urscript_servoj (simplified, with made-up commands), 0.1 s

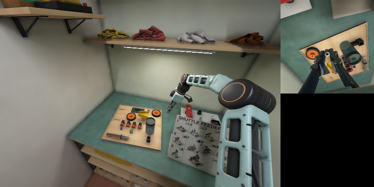R joints 11 52 33 69 -11 62 106, 641 155 199, -1 27 -96, -100 -1 1, 16. Torso joints 401. Base. Camera 3 165 756, 78 28 -56, 33 -94 0
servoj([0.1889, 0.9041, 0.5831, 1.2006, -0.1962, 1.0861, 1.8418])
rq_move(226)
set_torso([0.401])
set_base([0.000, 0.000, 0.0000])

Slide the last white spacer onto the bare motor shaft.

servoj([0.2179, 0.8874, 0.5416, 1.1961, -0.1638, 1.0643, 1.9269])
rq_move(255)
set_base([0.000, 0.000, 0.0003])
